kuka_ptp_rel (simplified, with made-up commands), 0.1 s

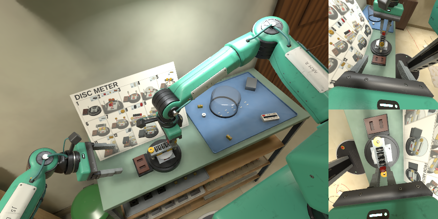R joints 105 8 -105 104 -78 75 7, 468 72 110, 1 0 -100, 100 -8 1, 19. L joints 94 79 -101 112 -38 62 -78, 476 281 158, -6 -82 -57, -100 8 0, 88. Torso joints 595. Base. Camera 109 242 763, 59 -26 -76, -48 -87 -7

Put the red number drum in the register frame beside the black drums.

R: PTP_REL {A1 -0.07, A2 -0.02, A3 -0.06, A4 -0.01, A5 -0.09, A6 -0.06, A7 0.01}
R: GRIP(13.8)
